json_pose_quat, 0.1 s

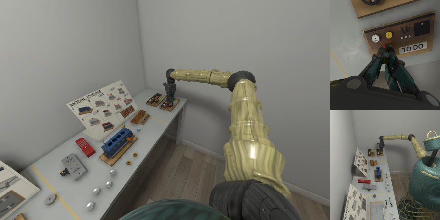R 827 -548 94, -1 1 -100, -2 -100 -1, 13. Base. Camera 124 -48 622, 68 -42 -60, -53 -85 0
{"arm": {"position": [0.827, -0.548, 0.094], "rotation": [0.005, -1.000, 0.008, 0.004], "gripper": 0.013}, "base": [0.000, 0.000, 0.000]}

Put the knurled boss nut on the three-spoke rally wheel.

{"arm": {"position": [0.830, -0.550, 0.081], "rotation": [0.002, -1.000, 0.007, 0.002], "gripper": 0.000}}
